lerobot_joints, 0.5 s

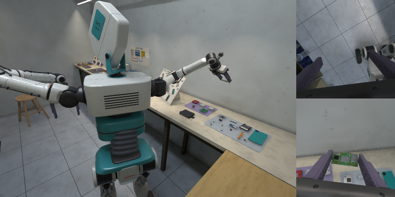R joints 84 42 61 99 129 90 -43, 112 -832 1130, 8 -76 -64, -99 -10 0, 69. L joints -5 112 4 138 104 -73 48, 289 328 915, 0 0 -100, 0 -100 0, 128. Torso joints 319. Base. Camera -692 97 1446, 85 -31 -42, -33 -94 2
{"right_j1.pos": 83.7, "right_j2.pos": 41.6, "right_j3.pos": 60.6, "right_j4.pos": 99.5, "right_j5.pos": 128.7, "right_j6.pos": 90.1, "right_j7.pos": -43.5, "right_grip.pos": 54, "left_j1.pos": -5.5, "left_j2.pos": 112.0, "left_j3.pos": 3.9, "left_j4.pos": 138.1, "left_j5.pos": 103.6, "left_j6.pos": -72.6, "left_j7.pos": 47.9, "left_grip.pos": 100, "t1.pos": 319.3, "forward.pos": 0.0, "left.pos": 0.0, "turn_left.pos": 0.0}

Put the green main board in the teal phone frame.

{"right_j1.pos": 84.9, "right_j2.pos": 39.3, "right_j3.pos": 54.9, "right_j4.pos": 98.0, "right_j5.pos": 124.3, "right_j6.pos": 90.7, "right_j7.pos": -36.7, "right_grip.pos": 52, "left_j1.pos": -5.5, "left_j2.pos": 112.0, "left_j3.pos": 3.8, "left_j4.pos": 138.0, "left_j5.pos": 103.5, "left_j6.pos": -72.6, "left_j7.pos": 47.8, "left_grip.pos": 100, "t1.pos": 319.4, "forward.pos": 0.0, "left.pos": 0.0, "turn_left.pos": 0.0}
